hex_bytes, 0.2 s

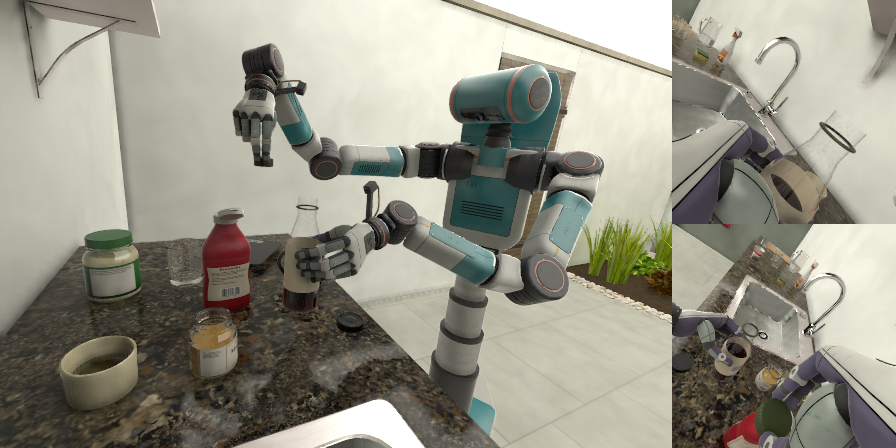R -146 48 664, 1 100 0, 8 0 -100, 31, tips 16 22 122, 24 68 123, 6 68 123, -8 28 65, -17 31 57. L -42 194 519, -97 24 -8, -8 0 100, 56, tips 14 -10 123, 21 -82 123, 3 -82 123, -12 -82 119, -28 -78 107. Camera 355, 2 26 96, 100 -7 0

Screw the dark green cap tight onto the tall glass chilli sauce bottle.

8BE89B88E800800800D3D8008008008008008008008008008008008008008008007069BD7E58008008008D9800800800800800800800800800800800800800800800
